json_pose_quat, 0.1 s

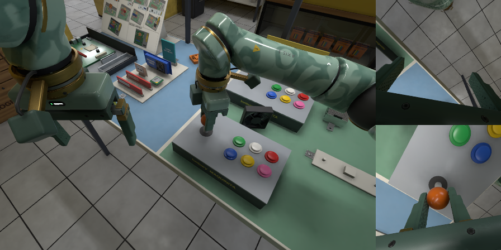R 479 -48 99, 1 1 -100, -98 -20 -1, 33. L 350 161 201, 0 0 -100, 0 100 0, 110. Base. Camera 165 2 463, 63 0 -77, 0 -100 0
{"right": {"position": [0.479, -0.048, 0.099], "rotation": [0.005, -0.775, 0.632, 0.001], "gripper": 0.033}, "left": {"position": [0.350, 0.161, 0.201], "rotation": [0.001, -0.001, 1.000, -0.002], "gripper": 0.110}, "base": [0.000, 0.000, 0.000]}

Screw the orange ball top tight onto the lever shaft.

{"right": {"position": [0.480, -0.051, 0.100], "rotation": [0.004, -0.695, 0.719, -0.001], "gripper": 0.044}, "left": {"position": [0.350, 0.160, 0.202], "rotation": [0.001, -0.001, 1.000, -0.001]}}
